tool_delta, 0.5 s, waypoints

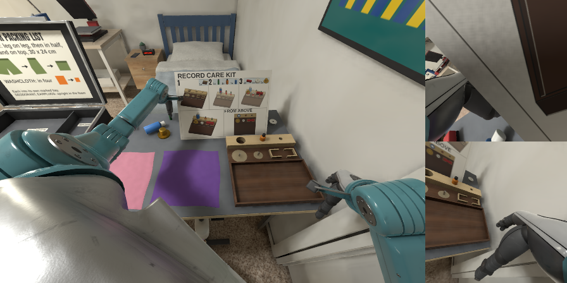R 307 412 164, 0 100 0, 64 -1 77, 96, tips 15 -12 123, 21 106 124, 4 106 125. L -223 512 656, -1 100 0, 20 0 -98, 20, tips 16 -29 124, 21 -65 125, 4 -64 125. Base. Head 40 49. Camera 560, 0 75 66, 100 0 0

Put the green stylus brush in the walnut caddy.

R500500500500500500500t500500500 L501499505501500500494t500497500i500505499m500504500 B500500500 E499499
